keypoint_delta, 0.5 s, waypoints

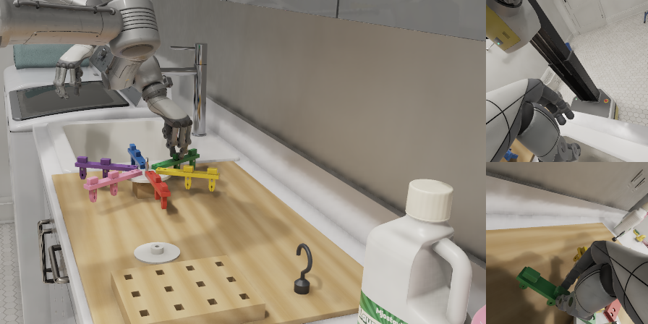R -152 443 1483, 0 100 0, 78 0 -63, 2, tips 16 37 134, 18 64 136, 7 47 71, -11 46 61. L -502 355 1771, 0 100 0, 37 0 93, 38, tips 14 -23 134, 26 -77 136, 7 -77 136, -11 -43 71. Base. Camera 541, 1 30 95, 100 -4 0

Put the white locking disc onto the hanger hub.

R500500500421500564579500436t492452499i507548499m499563565r499565570 L500500500498500496502500504t500500500i500500500m500501500r500500500 B500500500
